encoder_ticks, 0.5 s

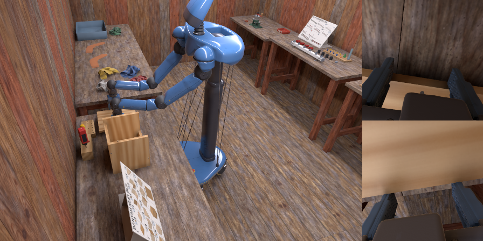R joints 4 35 67 -1 -102 -92, 637 -260 44, 0 -2 -100, 100 -3 0, 80. L joints -19 44 51 -1 -95 107, 647 28 42, 0 2 -100, 100 -3 0, 80. Torso joints 612. Base. Camera 758 1666 1300, -28 -75 -60, -94 33 2
2094,2447,2807,2033,891,996,80,1835,2543,2629,2037,970,3264,80,612,0,0,2048

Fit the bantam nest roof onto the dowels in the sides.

2065,2447,3001,1989,800,928,80,1832,2446,2941,2070,871,3350,80,612,0,0,2048
